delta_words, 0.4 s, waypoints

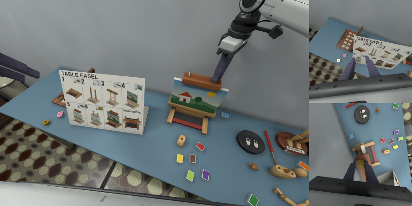R 271 328 412, 0 100 0, -72 0 -69, 30. L -416 246 315, 5 88 48, 98 -14 17, 40. Base. Camera 607, 0 78 63, 100 0 0

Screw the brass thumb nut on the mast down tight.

R right 0 open 11 L right 0
